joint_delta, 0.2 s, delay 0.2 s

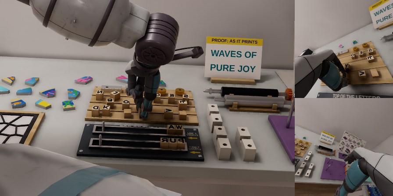R joints 128 63 -62 101 -105 89 -146, 774 -385 313, 0 0 -100, 100 0 0, 119, tips 21 -14 152, 30 130 154, 6 130 155. L joints 145 19 -121 92 74 -81 119, 850 51 33, 0 0 -100, -71 -70 0, 6, tips 21 -39 152, 24 -77 155, 9 -54 87. Torso joints 282. Camera 26 -273 502, 84 32 -45, 37 -93 5

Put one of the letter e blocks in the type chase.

L504502503501503496496494t500489497i501511497m500500493
